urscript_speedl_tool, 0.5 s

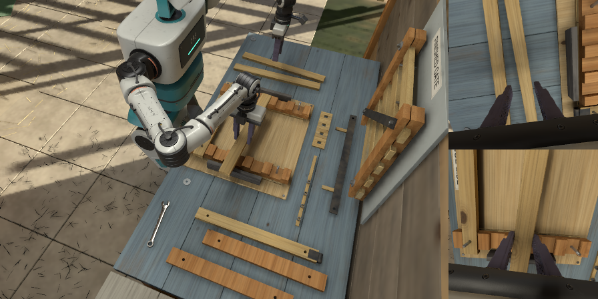R 71 906 705, 0 100 -1, 91 0 -42, 39. L 240 896 1171, 0 100 -1, -36 -1 -93, 48. Base. Camera 1023, 0 81 58, 100 0 0

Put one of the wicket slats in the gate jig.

speedl(in_tool([0.080, -0.002, 0.000, 0.01, 0.00, -0.11]), a=5) # right
rq_move(198) # right
speedl(in_tool([0.000, 0.000, 0.000, 0.00, 0.00, 0.00]), a=5) # left
rq_move(159) # left
set_base([0.000, 0.000, 0.000])
